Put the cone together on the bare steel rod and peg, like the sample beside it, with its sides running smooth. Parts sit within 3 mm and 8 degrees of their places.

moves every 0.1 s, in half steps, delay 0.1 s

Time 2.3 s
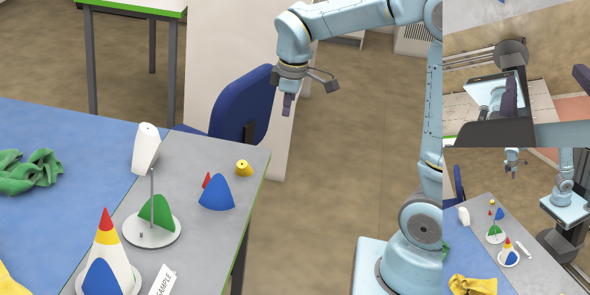C532 R546656542500600500525500597072e604576494

hold
R497494500
R490488499500500497500
R470500499499498490500
R446526500496494482460
R424554500494492475460
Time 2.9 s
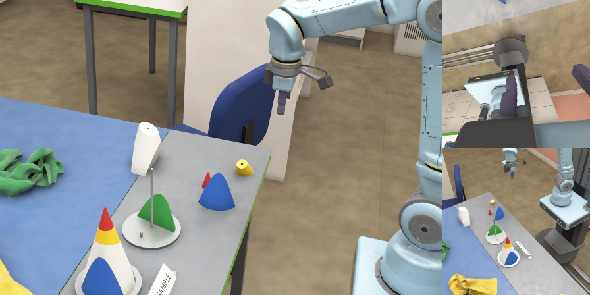C532 R541656541505600499524500597070e601576496

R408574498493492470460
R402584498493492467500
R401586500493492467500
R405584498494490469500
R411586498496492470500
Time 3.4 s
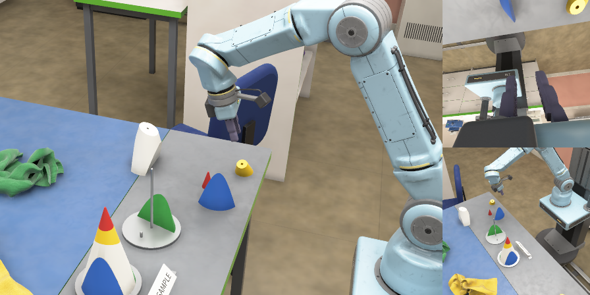C532 R516676541534594494517500599025e567591510

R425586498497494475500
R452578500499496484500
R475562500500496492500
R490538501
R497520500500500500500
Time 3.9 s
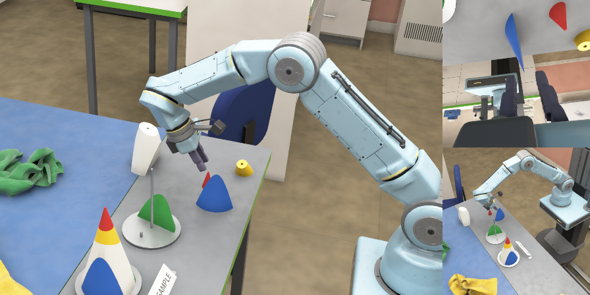C532 R501696541550587494512500599025e542614516

hold
hold
hold
R501490501
R501478501
R503452500
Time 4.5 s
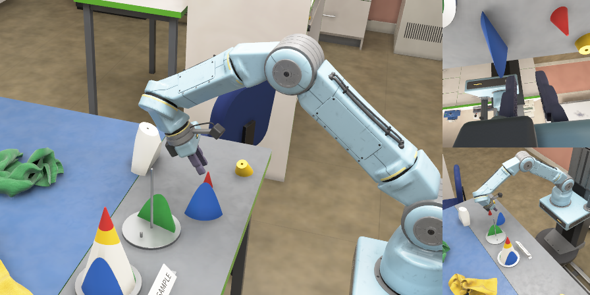C532 R501696541549587494512500599025e542615516

R511428494500500503500
R541420479501498510500
R571424466503498517500
R588430458501498521500
R595448454501496524500
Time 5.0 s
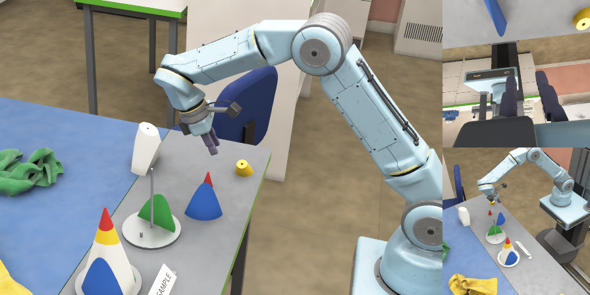C532 R512677536541591496511500599025e562594508

R599460452503496528500
R602462449501496530500
R598464451501496533500
R584474456501494544500
R562484466503492557500
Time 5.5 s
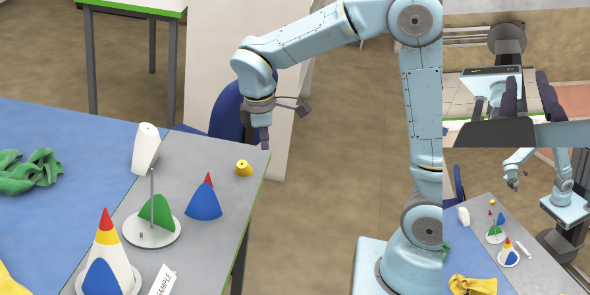C532 R539667523513599499507500600025e601576492

R504494490501492558500
R442498518501492555500
R409508537500494548500
R412520537501496538500
R416530535501496530500
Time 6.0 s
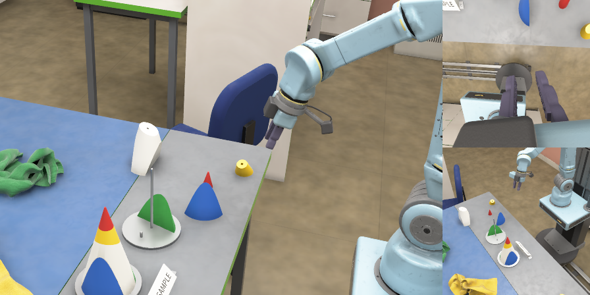C532 R534666523467594499500501600025e609575489

R426546531500498525500
R453568521500500517500
R477580508
R492580503
R497572500
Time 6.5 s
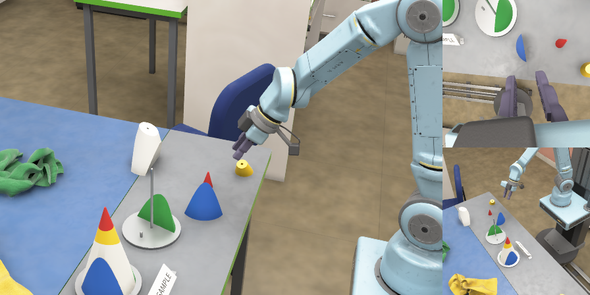C532 R518681530450587499498500600025e592579501

R500560500499500501500
R499546499
R501538499
R500534500
R500526500
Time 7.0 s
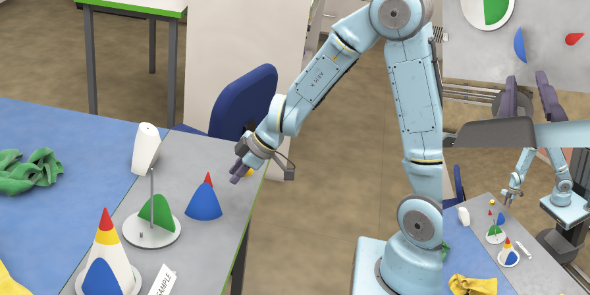C532 R518697530449586499498500600025e585585517

R500518500
R500508500
R500504500
hold
hold
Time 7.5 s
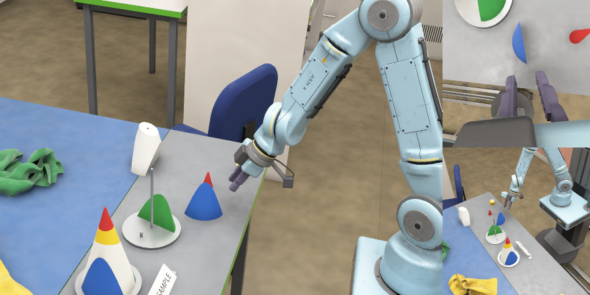C532 R518700530449586499498500600025e582586517

R494504503
R484510504
R470522504501498499500
R458532503
R452536503500500500500
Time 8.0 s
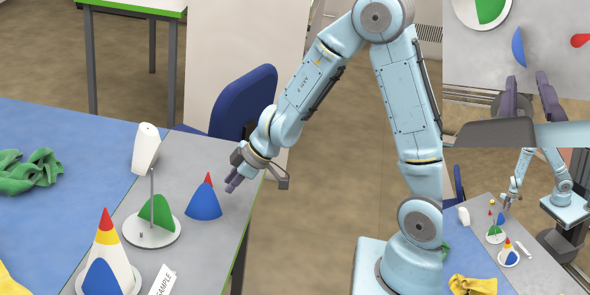C532 R513703531450586499497500600025e575590519

R453534504
R466526503
R480516503
hold
hold
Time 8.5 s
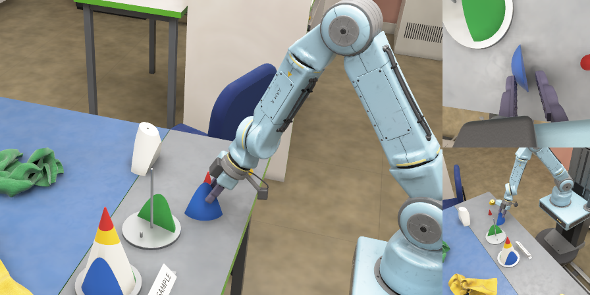C532 R504710531449586499497500600025e566595519

hold
R500500500500500500483
hold
hold
hold
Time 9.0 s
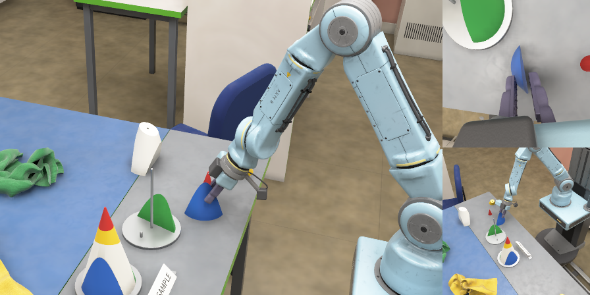C532 R504710532449586499498500600010e566595519

R500500500500500500497
R500500500500500500497
hold
R500494500
R499486501
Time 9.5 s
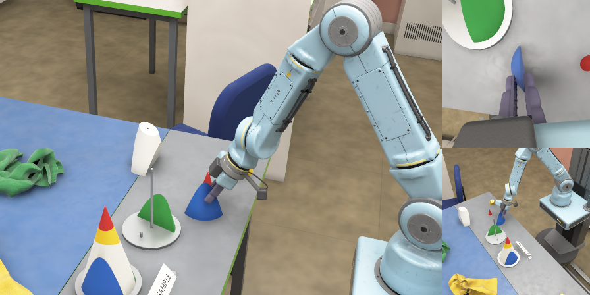C532 R504710532449586499498500600010e566595519

R500474500e535490524
R500466500e549490538
R501470501
R499480501
R497490500
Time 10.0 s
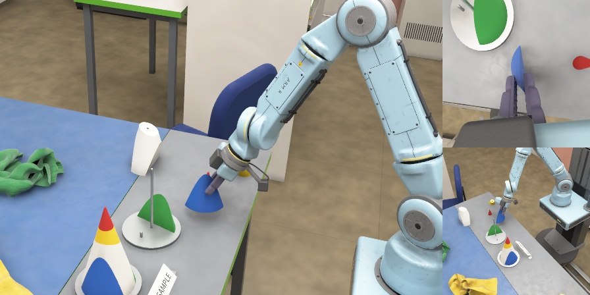C532 R504703532450586499497500600010e577593528

hold
hold
hold
R501496499e517508525
R500480500e542514554
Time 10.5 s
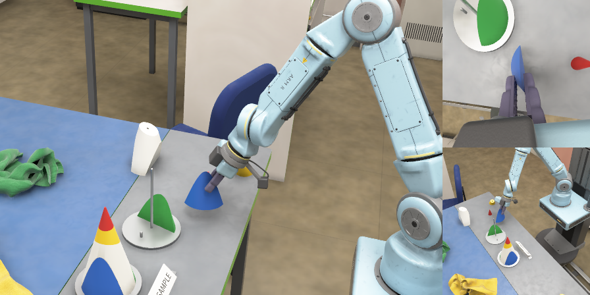C532 R504702532450586499497500600010e579594532

R500456503e559512560
R500440500e564506544
R497428497499502501500
R490412493499504501500
R476400484500510500500
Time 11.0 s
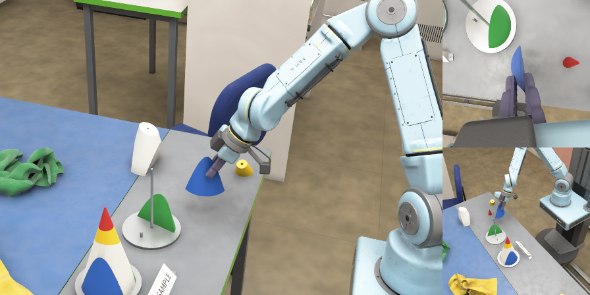C532 R504688531449586499499500600010e595595541

R452398469500522500500
R428402453497530500500
R414402442497536500500e444486446
R408412439500542500500e425506467
R408442439500542500500e408524479
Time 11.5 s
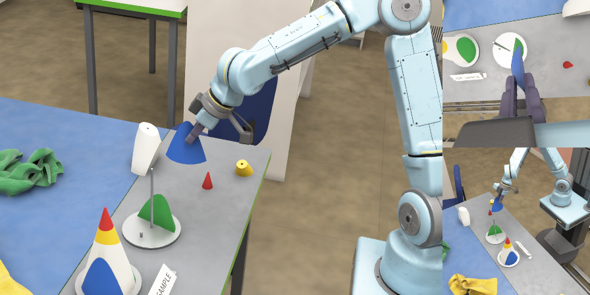C532 R490663522451586509520501598010e589589530

R418484446500538500500e404532480
R434530456501530501500e411534476
R455566469501522501500e427532480
R479586484
R496592496500504500500
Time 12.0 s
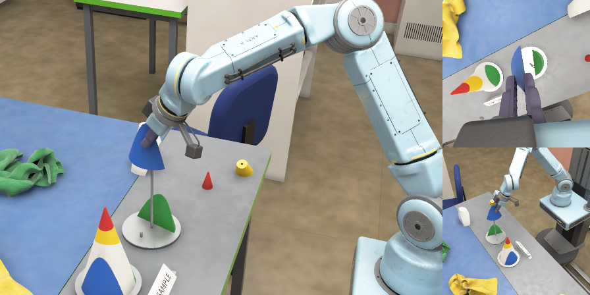C532 R470662508456586524549501587010e566597524

R500594500
R500592500
R503592500
R503592500
R500580500e466536508
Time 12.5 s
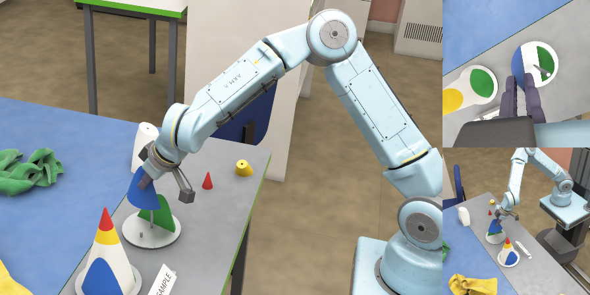C532 R469691508456586525551501586010e554607526

R501564499e473532510
R501542499
R500518500
R500504500
hold
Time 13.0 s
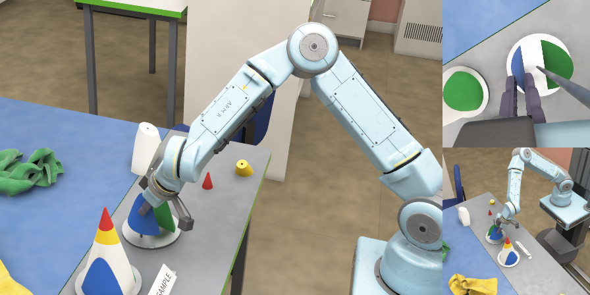C532 R469703508456586525551501586010e550612527

hold
hold
R501504499500498500500
R501508496499498501500
R500514497
R499520499
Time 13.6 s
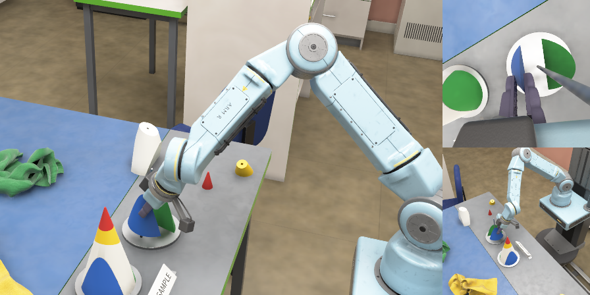C532 R469704507456586524550502586010e549613527

R499520499
R500516500
R500510500
hold
hold
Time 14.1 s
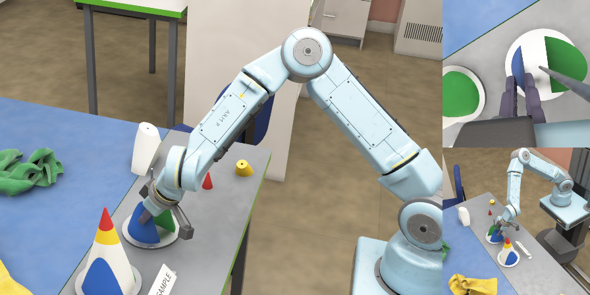C532 R469708507456586524550502586010e547615527

R500502500500500500508
hold
hold
hold
R499496499
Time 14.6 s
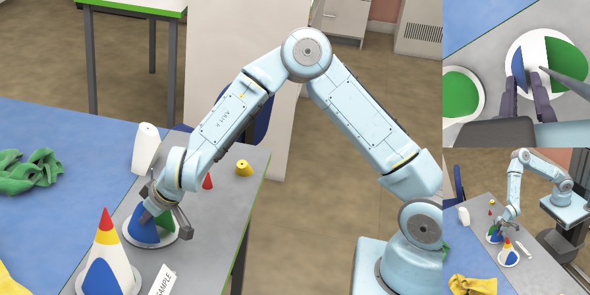C532 R469708507455586524550502586018e547615527

R497492497
R501476499
R507456501500498500500
R528434514500496500500e551456511
R561422533500490500500
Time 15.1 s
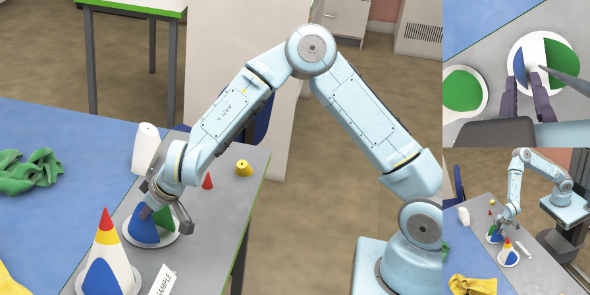C532 R470703507455586523550502587018e550612527

R583422550500486500540
R590438562499484499540e616434520
R582460574499482499540e609450519
R566478589500478500540
R541494603500478500533
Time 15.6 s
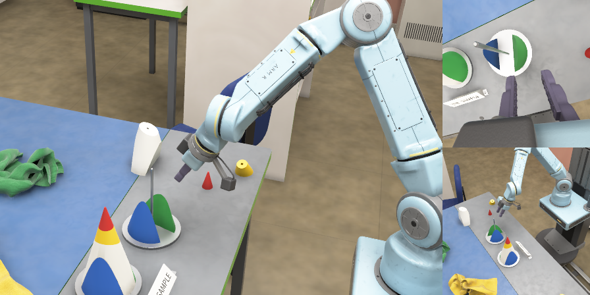C532 R492685523453586517536502593046e582595535

R504502620500478500500
R474502630500478500500
R447504634501480499500
R430504634501482499500e483618599
R430504614500484500500e469614576
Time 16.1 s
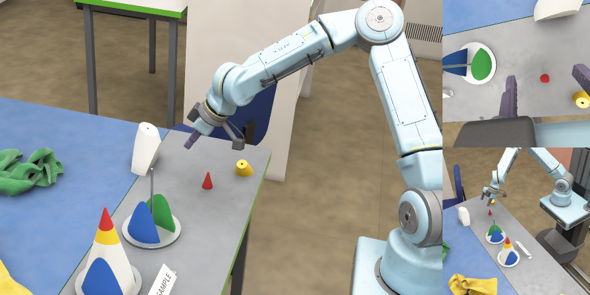C532 R487685557450587508518501598072e587617562

R439508592500486500500e463594548
R462522552e469560523
R482534518
R493532501
R499526499
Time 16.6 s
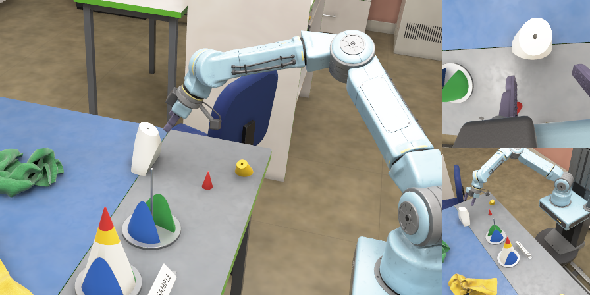C532 R476690574450586504510501600072e581633569

R501514499
hold
hold
hold
R494502503501500501500
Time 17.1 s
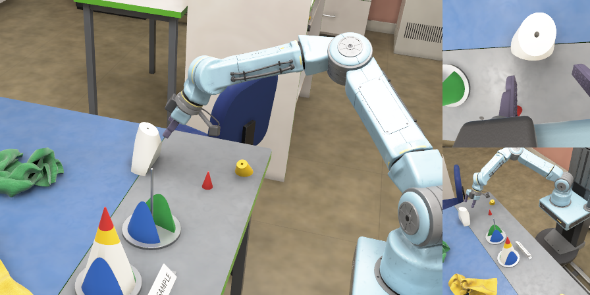C532 R476692574450586504510501599072e581633570

R486504506
R473514507503500500500
R463522508
R458528508
R460528508
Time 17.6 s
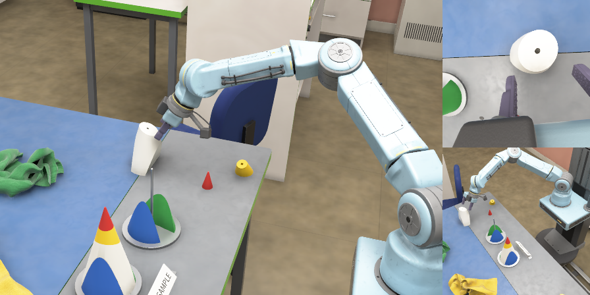C532 R469696576450586505510500600072e576637569

R472518506
R484508504
hold
hold
R500500500500500500479
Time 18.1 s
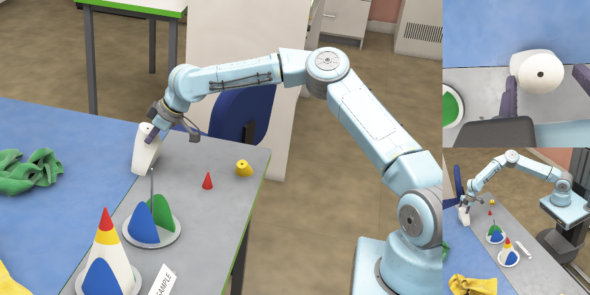C532 R464699577449586505510500600072e570642568

hold
R500500500
hold
hold
hold
